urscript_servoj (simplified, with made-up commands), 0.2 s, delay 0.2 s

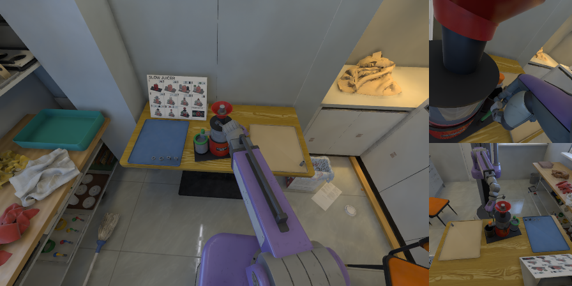R joints -17 80 40 -30 -54 70, 660 120 912, 10 14 -99, 79 -61 0, 10, tips 15 34 122, 23 61 122, 7 57 123, -8 29 65, -17 31 57. Torso joints 694. Base. Head 5 52. Camera 31 178 1667, 61 5 -79, 9 -100 0
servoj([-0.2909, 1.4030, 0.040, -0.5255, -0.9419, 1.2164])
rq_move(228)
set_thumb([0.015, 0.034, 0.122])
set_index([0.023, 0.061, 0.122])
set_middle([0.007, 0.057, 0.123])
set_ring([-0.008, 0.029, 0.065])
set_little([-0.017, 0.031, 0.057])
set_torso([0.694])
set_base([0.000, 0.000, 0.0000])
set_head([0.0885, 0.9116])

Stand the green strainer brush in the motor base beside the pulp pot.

servoj([-0.2906, 1.3415, 0.047, -0.5496, -0.8887, 1.2566])
rq_move(255)
set_thumb([0.015, 0.040, 0.120])
set_index([0.023, 0.060, 0.122])
set_middle([0.006, 0.052, 0.120])
set_ring([-0.008, 0.029, 0.063])
set_little([-0.016, 0.031, 0.058])
set_head([0.0866, 0.9116])
